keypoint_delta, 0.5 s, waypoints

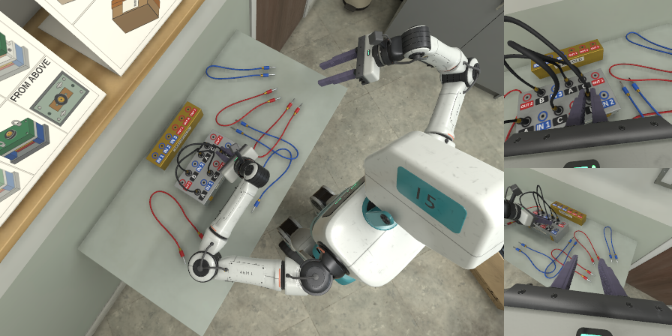R 225 769 483, -70 71 11, 15 0 99, 50. L -117 970 285, -50 72 49, 69 -1 72, 13. Base. Camera 1085, 0 97 22, 100 0 0

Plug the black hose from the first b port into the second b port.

R500500500 L499523501495505485513505504 B500500500
